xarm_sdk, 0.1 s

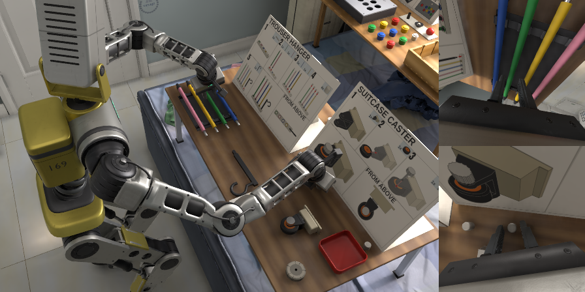R 653 -266 327, 44 16 -88, 34 -94 0, 34. L 478 223 366, 18 31 -93, -98 0 -19, 27. Base. Camera 30 -881 1455, 26 60 -76, 91 -40 0
right.set_servo_cartesian([652.9, -265.7, 326.5, -179.8, -27.8, 19.7])
right.set_gripper_position(265)
left.set_servo_cartesian([478.3, 222.5, 365.5, -168.5, 17.7, -86.3])
left.set_gripper_position(205)
base.move(0.0, 0.0, 0.0)

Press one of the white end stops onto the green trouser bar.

right.set_servo_cartesian([654.2, -265.2, 318.5, -179.8, -27.8, 19.7])
